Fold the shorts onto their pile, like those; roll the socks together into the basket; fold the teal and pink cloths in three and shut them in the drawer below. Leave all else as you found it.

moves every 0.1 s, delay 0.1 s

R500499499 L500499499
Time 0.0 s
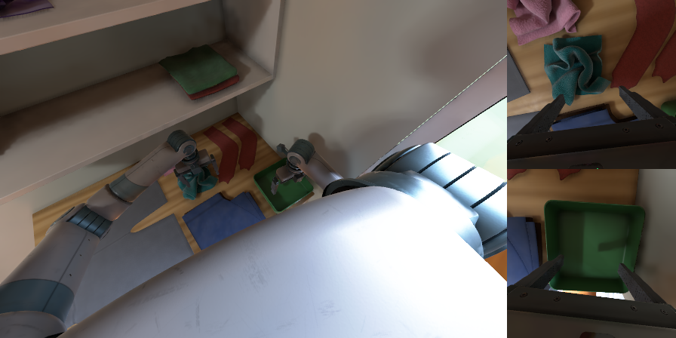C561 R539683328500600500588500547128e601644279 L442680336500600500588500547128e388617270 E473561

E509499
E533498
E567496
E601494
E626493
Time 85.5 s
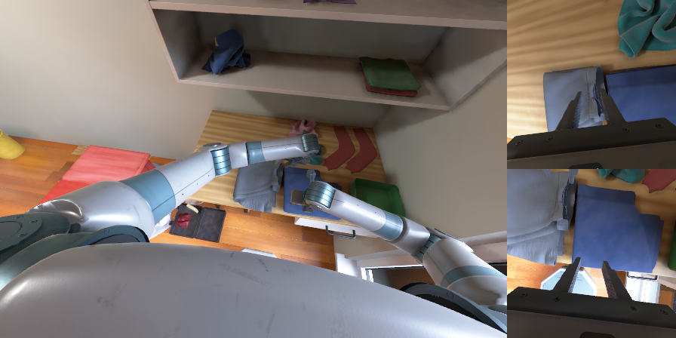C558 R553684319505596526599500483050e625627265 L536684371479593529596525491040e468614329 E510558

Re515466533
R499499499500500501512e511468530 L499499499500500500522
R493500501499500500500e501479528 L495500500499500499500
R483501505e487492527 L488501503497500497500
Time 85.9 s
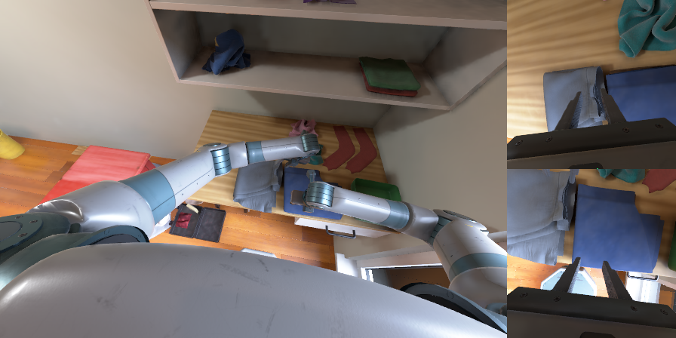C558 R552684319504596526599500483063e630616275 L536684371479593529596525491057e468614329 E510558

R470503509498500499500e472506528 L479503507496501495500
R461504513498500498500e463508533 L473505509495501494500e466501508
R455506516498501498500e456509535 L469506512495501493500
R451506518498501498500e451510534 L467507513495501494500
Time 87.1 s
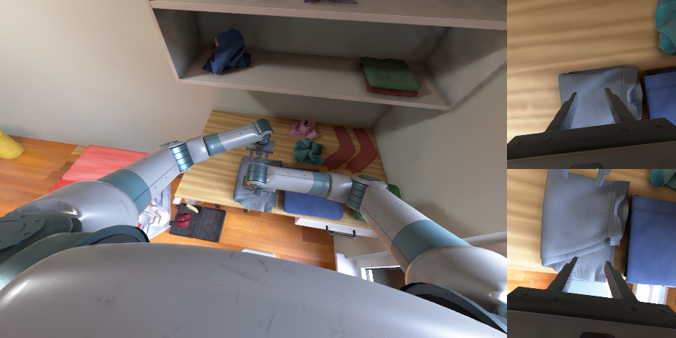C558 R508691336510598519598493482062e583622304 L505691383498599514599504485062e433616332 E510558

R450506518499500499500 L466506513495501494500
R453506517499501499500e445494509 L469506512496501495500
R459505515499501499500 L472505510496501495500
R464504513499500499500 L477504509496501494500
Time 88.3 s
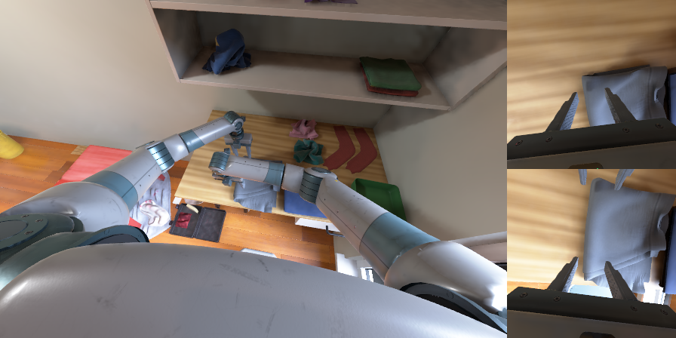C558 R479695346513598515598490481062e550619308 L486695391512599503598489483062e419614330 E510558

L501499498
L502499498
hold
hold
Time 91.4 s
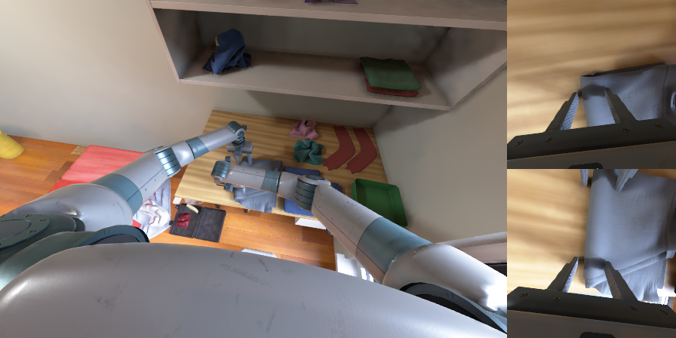C558 R479708345514598515598489481062e547623304 L487708390511599503598490483062e424618328 E510558

R501504499 L501504499
R501504499 L500504499
R501504499 L500504499
R501503499 L500503499
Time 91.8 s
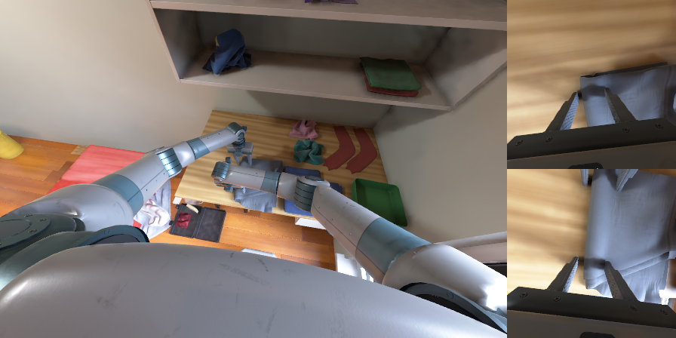C558 R479710346514598515598489481062e546624304 L487710390511599503598490483062e425619328 E510558

hold
R501503499
hold
L500503499
R501502499
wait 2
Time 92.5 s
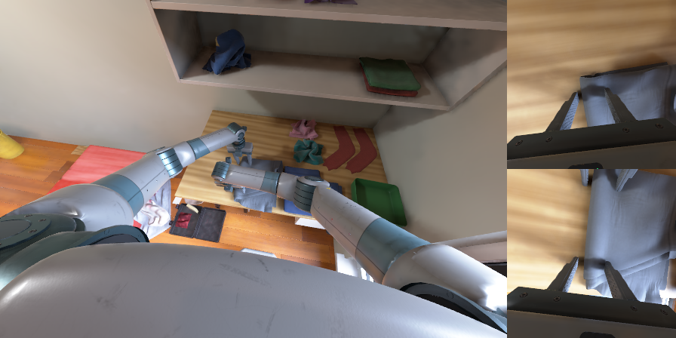C558 R479710346514598516598489481062e546624304 L487710391511599503598489483062e425619328 E510558

R502502498500500500495 L501503498501500500495
R503502498 L502503498
R504502498500500500495 L503502498500500500490
R505502498500500499500 L503502498500500500500
R505502498500500499495 L503503498500500500494
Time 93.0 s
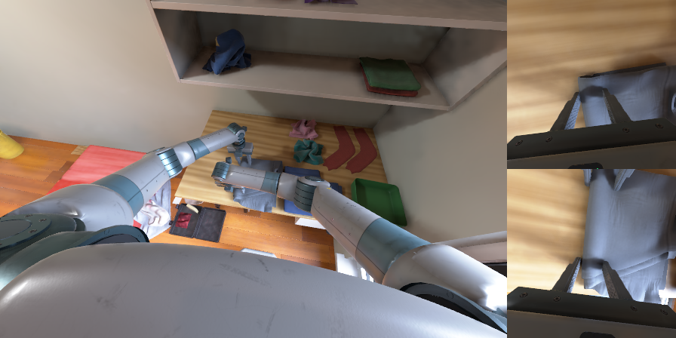C558 R479710346514598516598489481052e546624304 L488710391512599503598489483052e425619328 E510558

R505502498 L504503498500500499500
R505503498499500499494 L504503498500500499495
R506502498 L504503497
R505503498499500500495 L504503497500500500495
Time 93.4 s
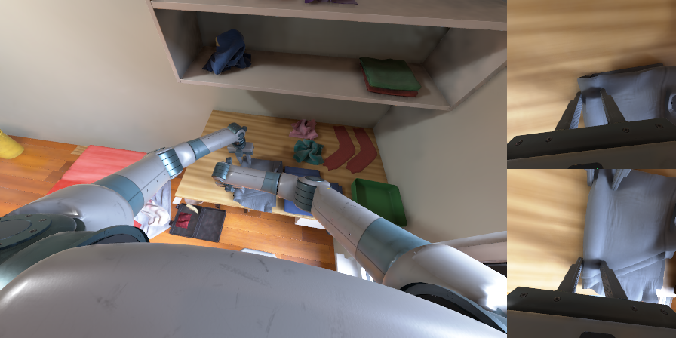C558 R481710346516598515597487482042e547624304 L489710391513599503598487483041e425619328 E510558

R506502498500500500500 L504503497
R505503498500500500495 L504503498500500500494
R506503498500500499500 L505503497
R506503498500500499494 L504503498500500499495
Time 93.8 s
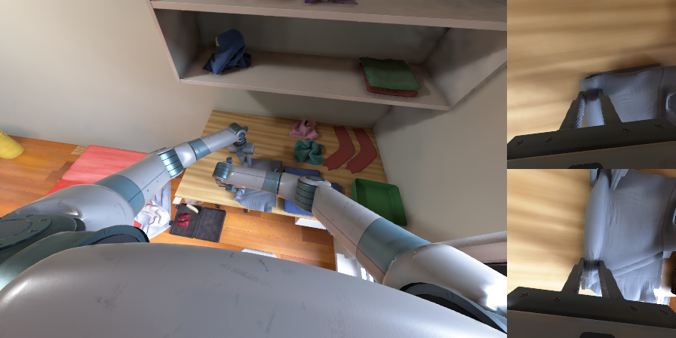C558 R482710345516597515597486482032e547624304 L490710390514599503598486483032e426619328 E510558

R506503498 L505503497
R507503498500500499494 L504503498500500499494
R507503498 L505503497
R507503498499501499490 L504503498500500500490
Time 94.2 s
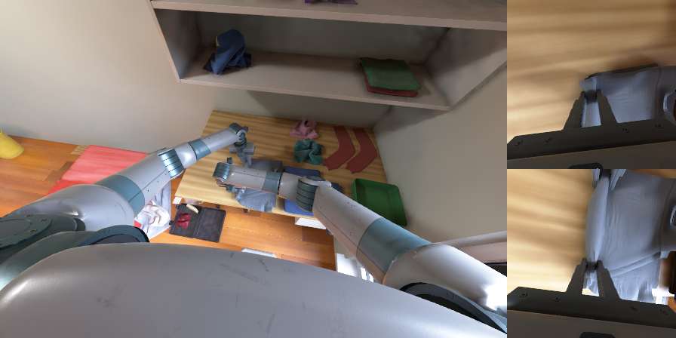C558 R483710345518597515597485482023e548624304 L491710390516599503597485483023e426620328 E510558

R506503498499501499490 L504503498
R505504498499501500493 L503504498500500500491
R505504498 L503503498
R505504498500500500494 L503505499500500500493
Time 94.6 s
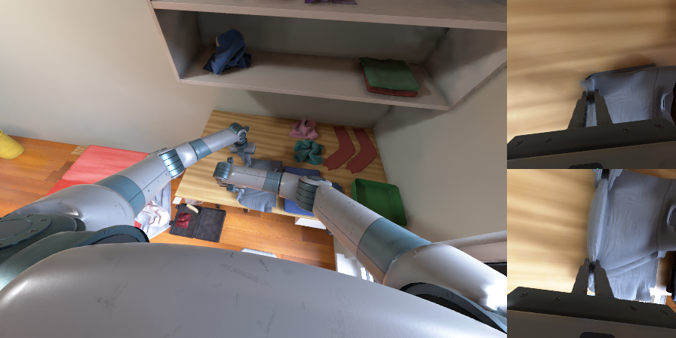C558 R484709346518597515597484482012e548624305 L492709390516599502597485483013e427620328 E510558

R505504498500500500494 L503504499500500500493
R504504498499500500495 L502504499500500500494
R504504498499500500495 L502503499
R504503498499500500495
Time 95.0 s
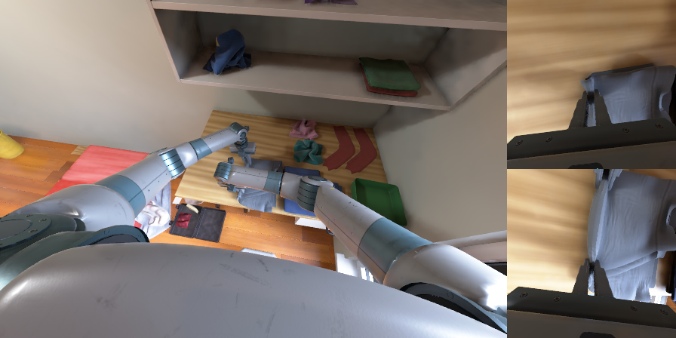C558 R484709346518597515597485482010e549624305 L493709390516599502597484483012e427620328 E510558

L501503499
hold
R503504498499501499500 L501502499
hold
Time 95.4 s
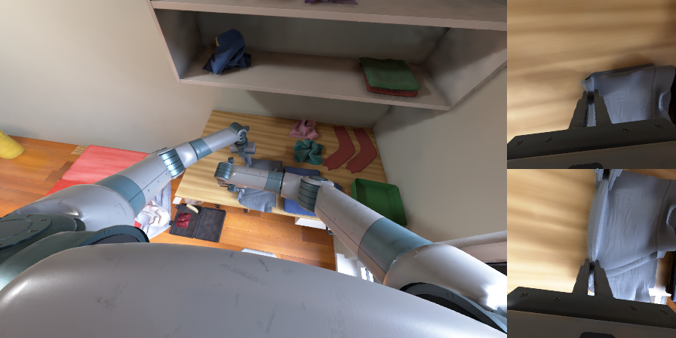C558 R484709345518597515597485482010e550624304 L493709390516599502597484483012e427620328 E510558

hold
hold
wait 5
R508498497500500501500 L505498499502500501500
R512492496501500501500 L510492498503500502500
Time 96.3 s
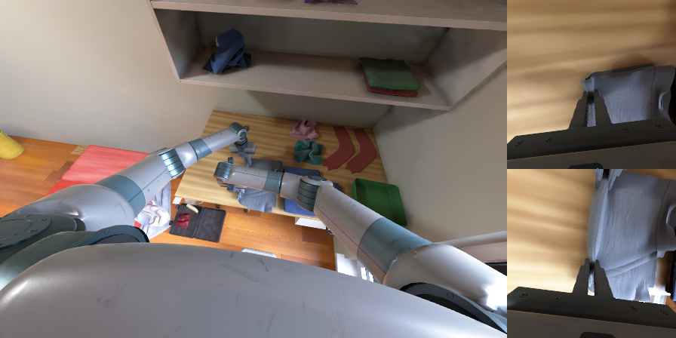C558 R484709345518597515597484482010e549624304 L493709389516599502597484483012e426620328 E510558

R518486495502501502500 L515485497503500502500
R520481495502501502500 L519480496503499502500
R521477495502500502500 L520475496503499502500
R521475494502500501500 L521474495503500502500
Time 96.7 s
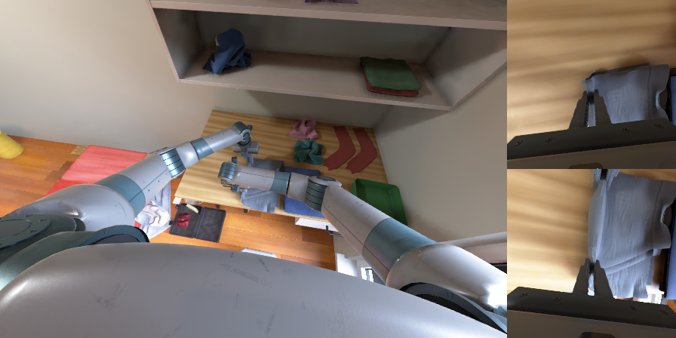C558 R490704343516597517597487481010e560624304 L497704388514599505598487483011e427619328 E510558

R522474494502500501500 L521473495503500502500
R524474495502500501500e531493504 L521474495
R525473496503499501500e533491504 L522473495503498501500
R526473495504497501500e534490504 L524473496504497501500
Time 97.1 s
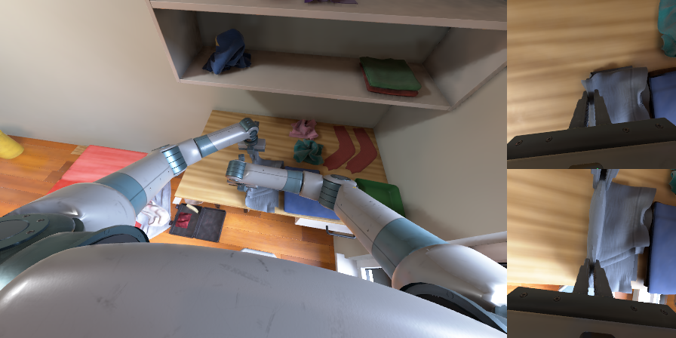C558 R496697342515597520598489481010e568624305 L504696387512599508598490483011e429617330 E510558

R527472494504496501500 L527471495505496501500
R529471494504496501500 L529470495505496501500
R531469495504496500500 L530469494505496502500
R532470494505496500500 L531469494505496502500
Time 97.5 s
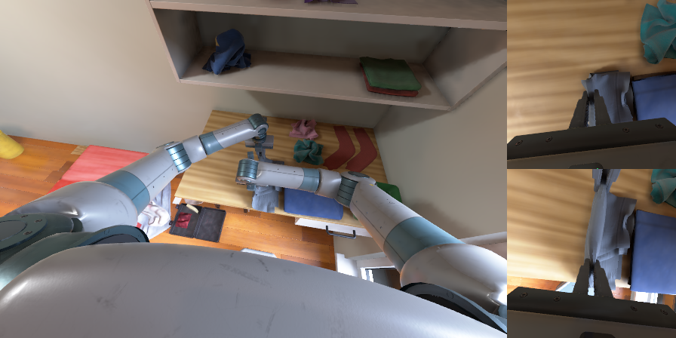C558 R505687341512596525598492485010e580620306 L512687386510599514599492486011e433616331 E510558

R533469494505496500500 L531469495506496501500
R533470494505496501500 L529469495505495501500e523490508
R532470494504495500500e539482498 L526470495505495501500
R532471494504495500500e538482497 L523470495505496501500
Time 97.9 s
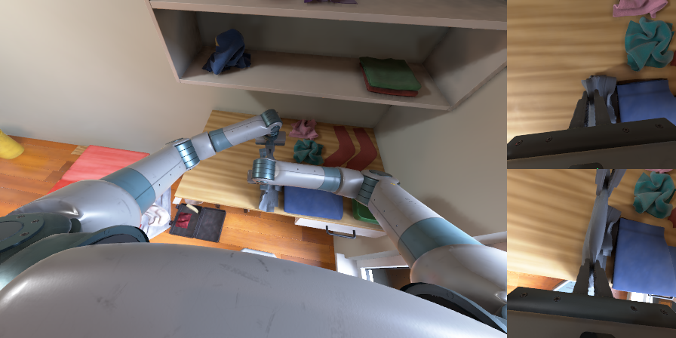C558 R516676339510594531599493489010e593616305 L523677384508598520599494491011e441614333 E510558

R531472495505495500500e536481496 L518472496505496501500
R529474494504495500500 L514474497505495501500
R528475495504493499500 L509475498505492499500
R527476496502489497500 L506475498504489496500
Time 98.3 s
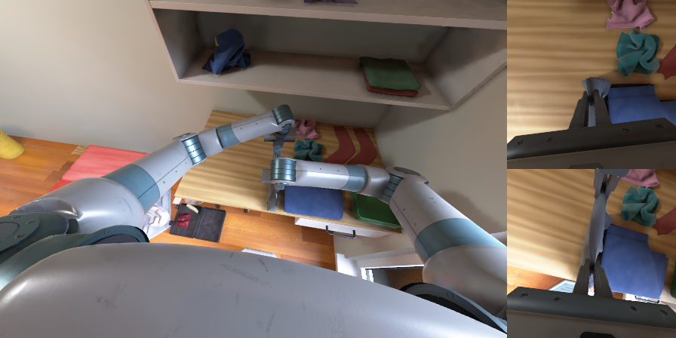C558 R527667338507593537600494495010e606610303 L530667383505597526600496496011e447610336 E510558

R526477498502486496500 L504476498504487493500
R526476500501485495500 L503477499504487492500
R525476502501486495500 L502477499504486492500
R526476503501486495500e530468496 L502477499503486493500
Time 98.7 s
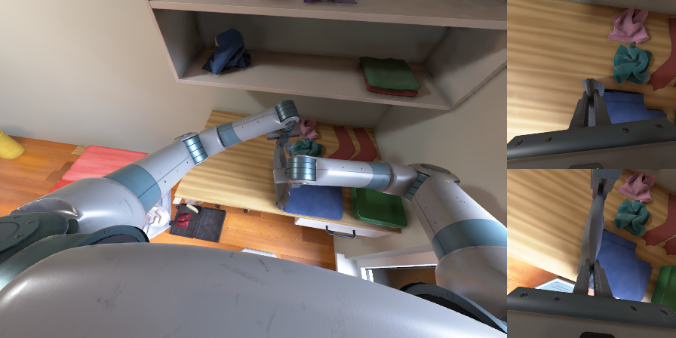C558 R537659338505591540599491510009e617603301 L532659383507595531599490509011e448611336 E510558

R526478505501486495500 L502478499503486493500
R526479505501485495500 L502480499503486493500
R525481506501485495500 L501482499504486492500
R525483507501485496500 L502484498504486492500
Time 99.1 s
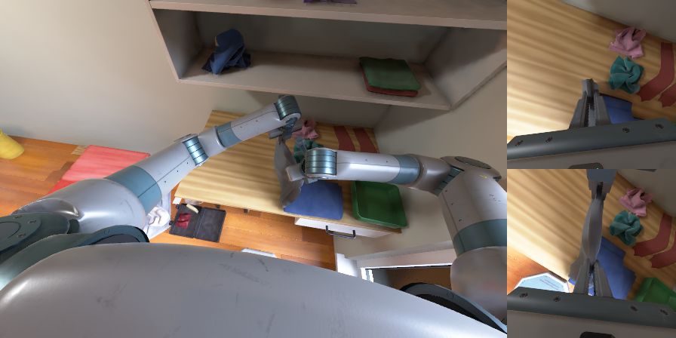C558 R546652339503591542595485527009e627592299 L533651383509593535595481525011e448612335 E510558

R525487507502485496500 L502487498504486493500
R525490508502485495500 L503489498503486493500
R527493508502485494500 L504493498502486492500e505505496
R528495509502485493500 L505495497501486492500
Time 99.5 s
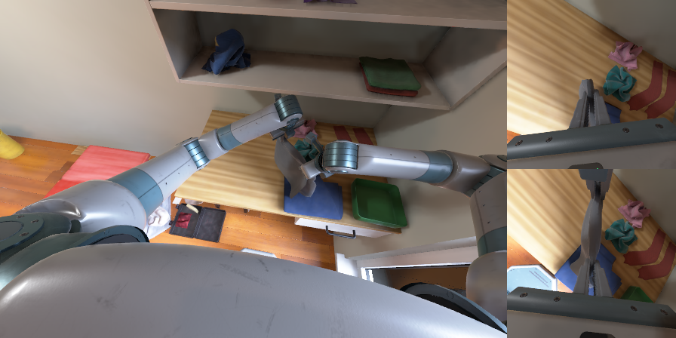C558 R555647342500590544588479543009e637584293 L534647382511591541587471540011e449614333 E510558

R529495511502485493500 L507496497500486492500
R529495513502485493500 L509496496499486492500
R531496515502485492500e518479483 L511496496499485492500
R532497517502485492500 L513497495499485491500
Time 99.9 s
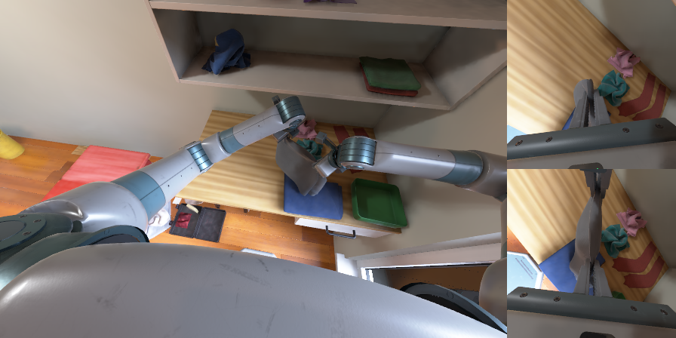C558 R565646347499589546576471558008e645577287 L536645381513590543576464554011e452616331 E510558

R532497518502485492500 L515497494499485491500
R532497519502485493500 L516497494499486491500
R531496520502485493500 L517496494499486492500
R531496520502485492500 L517497495499486492500
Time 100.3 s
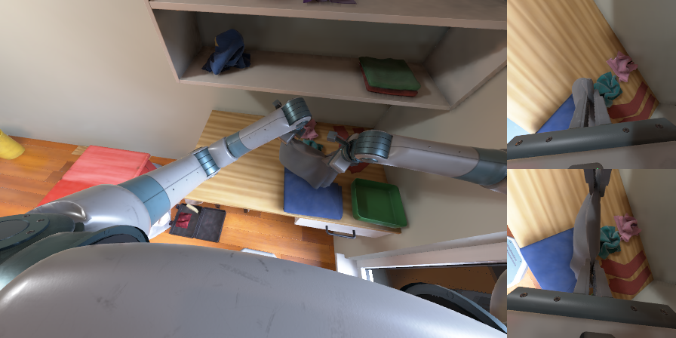C558 R577645353498588547562464570007e651571281 L542645380514589543561458567011e458620327 E510558

R530497520502485492500 L517497494499485492500
R530497520502485492500 L516497494499485491500
R528497520502485492500 L516497494499485491500
R526497519502485492500 L515497495499486491500e518503491
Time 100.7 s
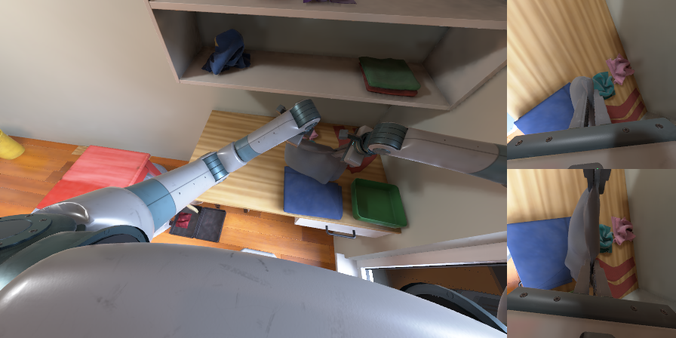C558 R589645362497587549542457580007e654565275 L548644378515588545541453578011e467622323 E510558

R524497517502485492500 L514497495500486491500e517502492
R523498515502485492500 L513497496500486491500
R520497513503485492500 L511498496499486491500
R517497511502486493500 L509497496499487492500
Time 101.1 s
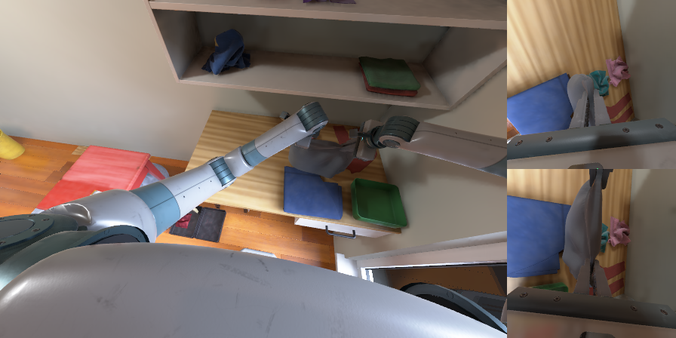C558 R596644367496587550525453584007e655563274 L553644377516587546525451584011e471623320 E510558

R511498506502490495500 L505497497499490494500
R505498503501495497500
hold
hold
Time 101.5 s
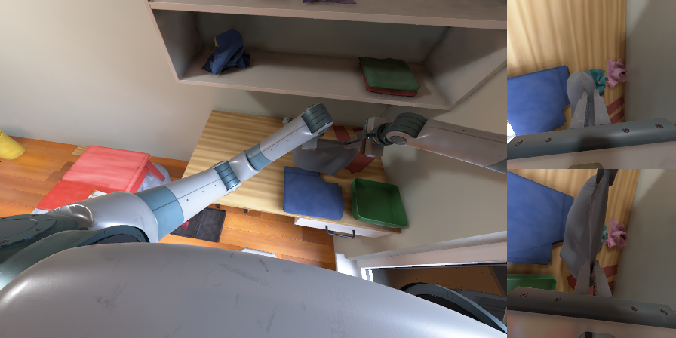C558 R601644371494586551511450586007e656562273 L556644376517587547510451587010e475625317 E510558

hold
hold
hold
hold
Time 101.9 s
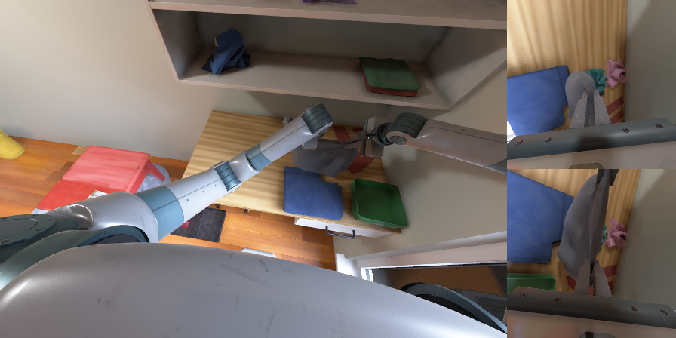C558 R601644371494586551510450586007e656562273 L556644376517587547510451587010e475625317 E510558

hold
hold
hold
hold
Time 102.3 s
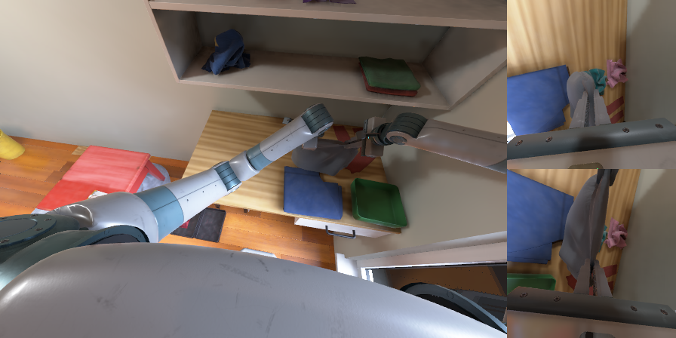C558 R601644371494586551510450586007e656562273 L556644376517587547510451587010e475625317 E510558

hold
hold
hold
hold
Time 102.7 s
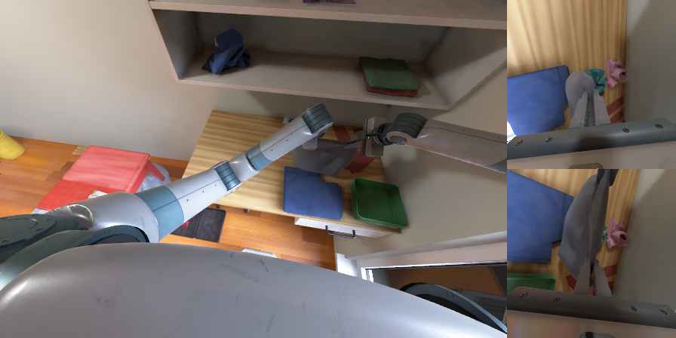C558 R601644371494586551510450586007e656562273 L556644376517587547510451587010e475625317 E510558

hold
hold
hold
hold
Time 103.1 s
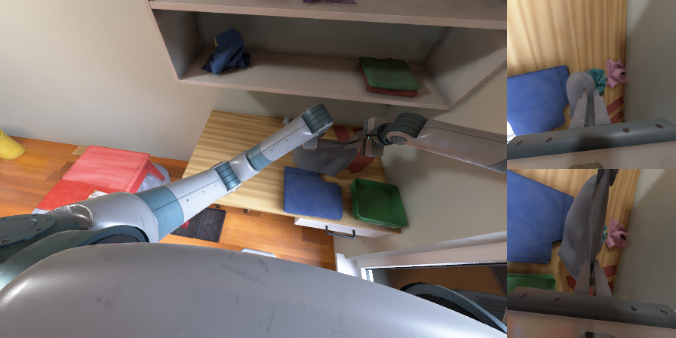C558 R601644371494586551510450586007e656562273 L556644376517587547510451587010e475625317 E510558

hold
hold
R499502496 L497502497
R498506494 L496506494
R498510491e499503501 L496511492501501500500
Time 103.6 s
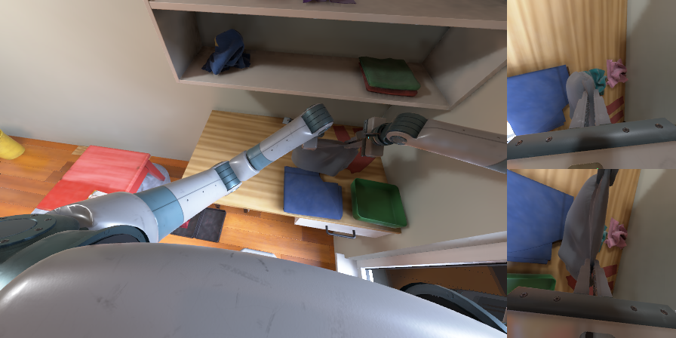C558 R601645370494586551510450586007e656562272 L556644376517587547510451587010e474625316 E510558

R498513490 L495513490
R497514488 L495515489
R497516487 L495516487
R497516485500501499500 L495516485
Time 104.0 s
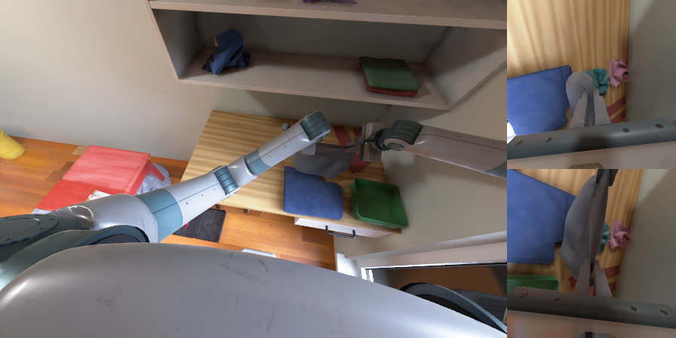C558 R601648368494586551510449586007e656563272 L556649374517586548510450586010e473628314 E510558

R497517484 L495516484e493509492
R497517481 L495517482
R496519479 L494518480501500501500
R496519477500501499500 L494519477
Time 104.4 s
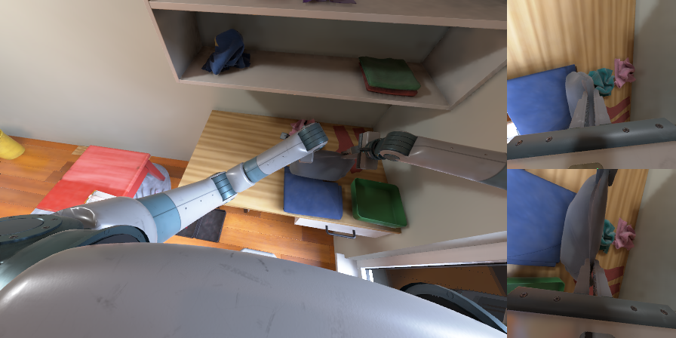C558 R600655363495586551510449586007e657566270 L555655369517586548510450586010e470632311 E510558

R496520475 L494520475
R496520474 L494520475
R496521473 L494521474e493512485
R496521473 L494521474e493511485
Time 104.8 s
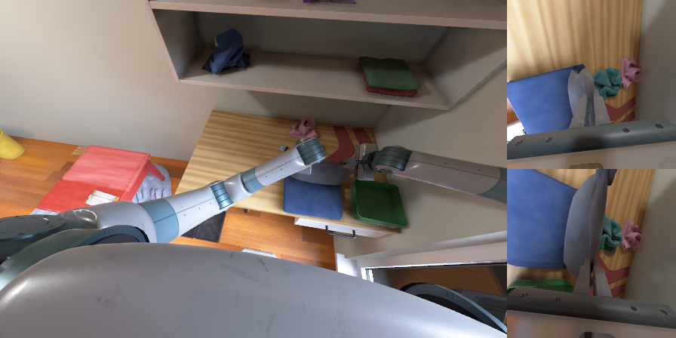C558 R599662354496586551510449586007e658571265 L554663360516586548511450586010e467638303 E510558

R496521474499501499500 L494521474500499501500e493511485
R496520475 L494521475
R496520476 L495520476
R497520476500501498500 L495520477e496513477
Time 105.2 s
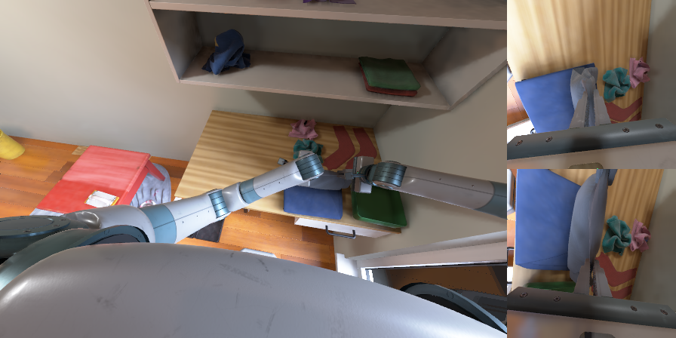C558 R598669347496586551510450586007e658574263 L553669353515586549510450586010e466641299 E510558

R497520477501501498500 L495519478e498515471
R496520477 L495520477501500500500e498514471
R496521477501501499500 L495520477e496512474
R496521477501501499500 L495521478e497512472
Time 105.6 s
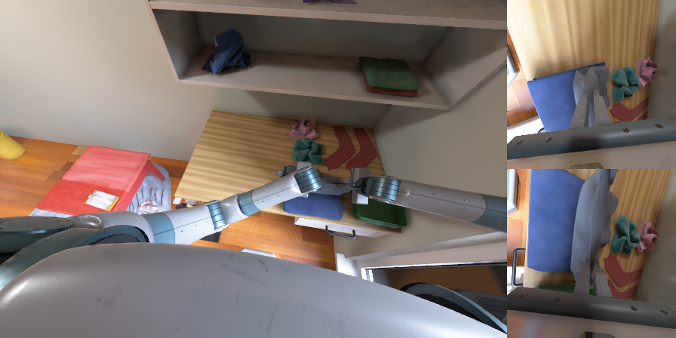C558 R597676339497586551510449585007e658579259 L552676345515586548510450586010e464646290 E510558

R497521478501501498500 L495521479501500500500e498512468
R497520479 L496520479501500500500e498511470
R497519479501501498500 L496519479
R497518480 L496518481502500500500
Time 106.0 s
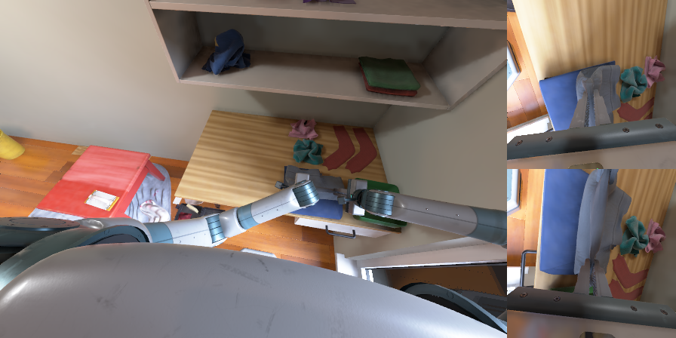C558 R596684332499585552510448585007e658584257 L551684338515586550510449585010e463650280 E510558

R497516482501501499500 L495517483
R497514485501501499500 L496514485
R497512487 L496512486501500500500e499504484
R498508491 L497507491e502503487
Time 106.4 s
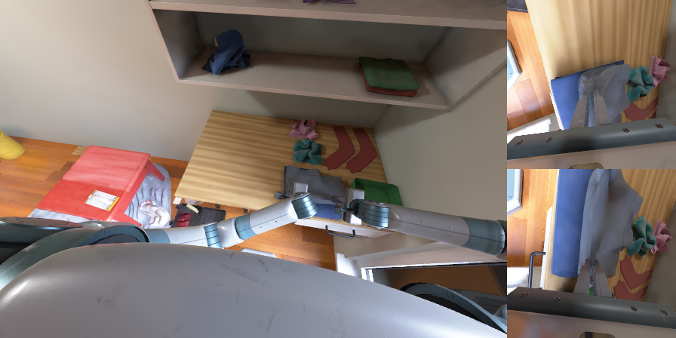C558 R595690326499585553510447584007e657588254 L550690332515585551510447584010e461652274 E510558

R499503495500501499500
hold
hold
hold
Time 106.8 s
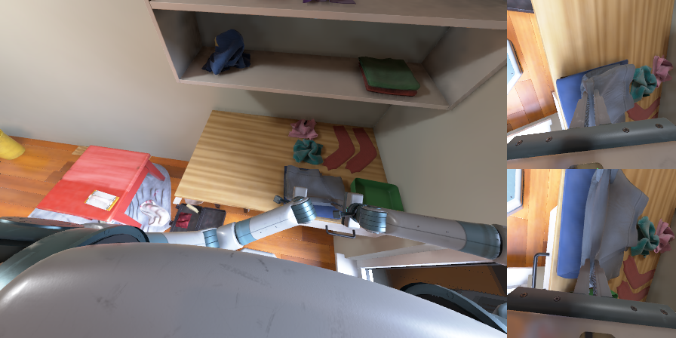C558 R595692324500585553510447584007e656589253 L550692330514584552510447584010e461653270 E510558

hold
hold
hold
hold
hold
L499499499
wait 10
R499502497 L498501497
R499504495 L497504494499500500500
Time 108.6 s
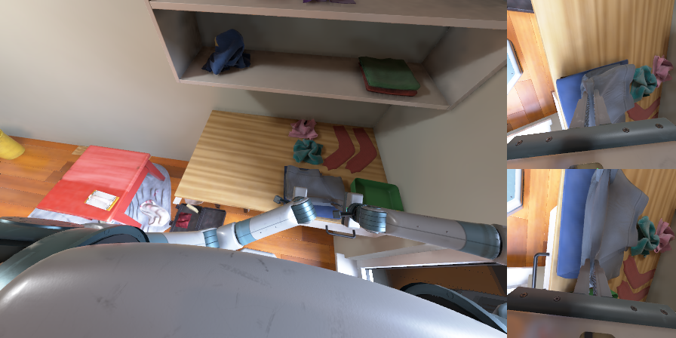C558 R595692324500585553510447584007e656589253 L550692330514585551510447584010e461653270 E510558

R498507492 L496507492
R497508491499500499500 L496508490
R496510489e498504502 L496510489499499500500
R496511489 L496510488
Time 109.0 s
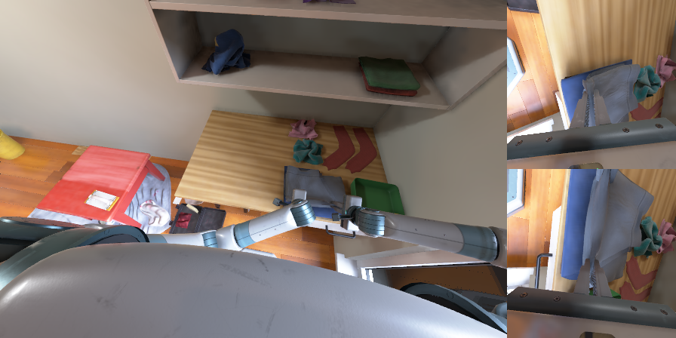C558 R594695321501585553510448585007e656591253 L549695327514585551510448585010e460654268 E510558

R496511489499500500500 L496510489498500500500
R496510489 L496510489
R497508491498500500500 L496509490498500500500
R497508491 L496507491
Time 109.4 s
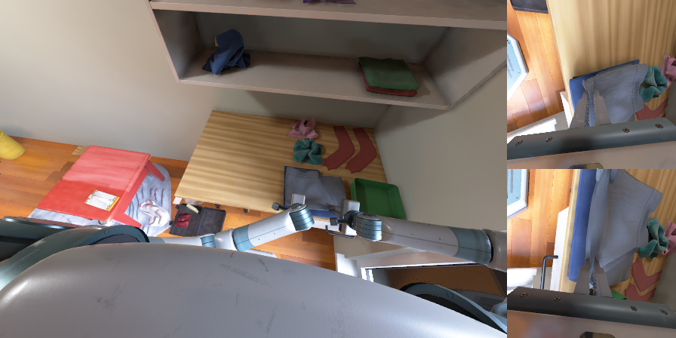C558 R593698318500585552510448585007e655593253 L548699324514586549510449586010e459655266 E510558

hold
L498502497
hold
hold
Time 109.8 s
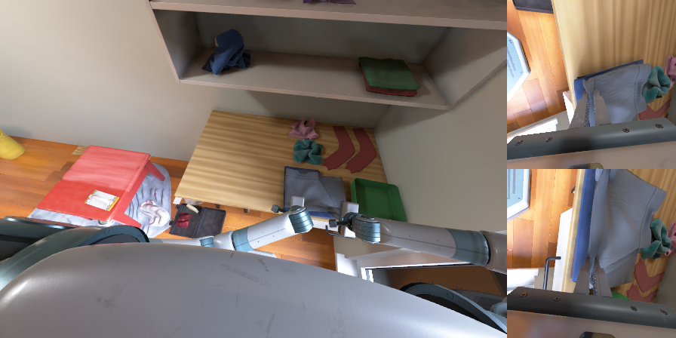C558 R593700317500586552510449585008e655594252 L548700322514586549510450586010e458655264 E510558

hold
R499501496498500500532 L498499497498500501529
R499500494 L498498496e502499504
R499498493497499500500 L498497494497500501500
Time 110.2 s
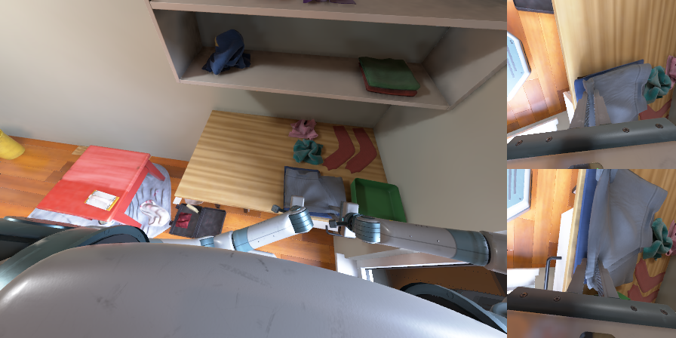C558 R593700316500586551511450586037e655594252 L548700322513587548510451586025e458655264 E510558

R498496493497499500500 L499497493
R497496493497499500500 L499495494498500500500
R497495492497500501505 L499494493498500500505
R498493492497500501500 L498492493497500500500
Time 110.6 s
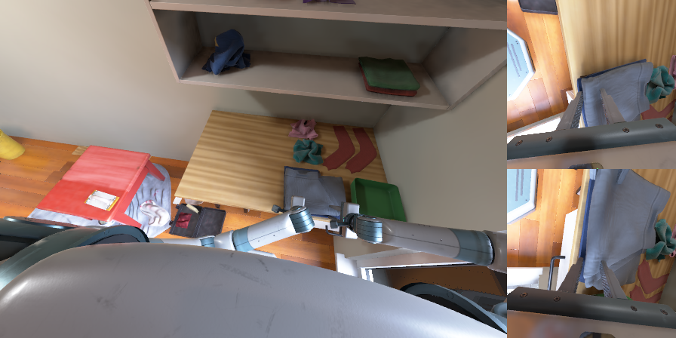C558 R592700314500588548510452587045e655593252 L547699320513588546511453588045e459655264 E510558

R498489492 L498489493497500500500
R498485493497500500500 L498485493497500500500
R498482493497500500500 L498483493498500501500e509500494
R498482494497500500500 L498481493498500501500e511500490
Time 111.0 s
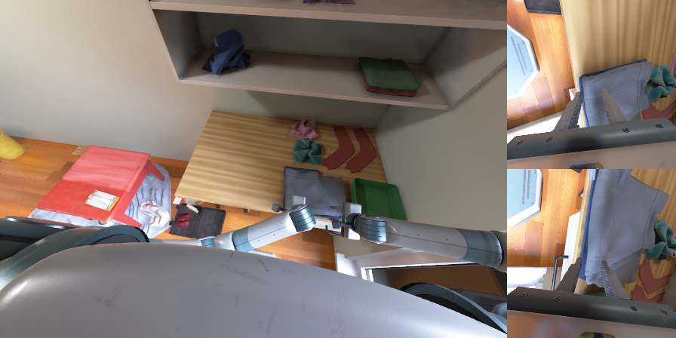C558 R592696312499589545510455589045e657590251 L547696318513590542511456589044e459655264 E510558

R498483495498501501500 L497483495498501501500e512499490
R499485498499506503500 L495484498498506503500
R501487502499512505500 L492486502499513506500
R501489506500517506500 L485487508500518509500
